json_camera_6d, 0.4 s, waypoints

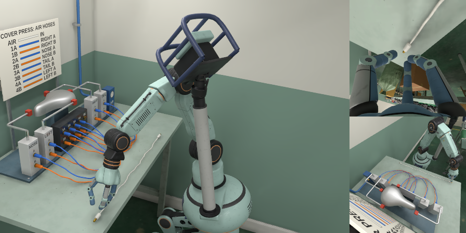R -273 328 1218, -25 96 10, 94 27 -20, 18, tips 0 -34 147, 7 4 147, -8 4 147. Base. Camera 919, 10 -89 -44
{"arm": {"position": [-0.273, 0.328, 1.218], "rotation": [0.221, -0.045, 0.974, 0.943, 0.265, -0.202], "gripper": 0.018, "thumb": [0.000, -0.034, 0.147], "index": [0.007, 0.004, 0.147], "middle": [-0.008, 0.004, 0.147]}, "base": [0.000, 0.000, 0.000]}

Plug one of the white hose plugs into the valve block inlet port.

{"arm": {"position": [-0.274, 0.375, 1.238], "rotation": [0.237, -0.038, 0.971, 0.937, 0.271, -0.219], "gripper": 0.018, "thumb": [0.000, -0.034, 0.146], "index": [0.007, 0.004, 0.147], "middle": [-0.007, 0.004, 0.147]}, "base": [0.000, 0.000, 0.000]}
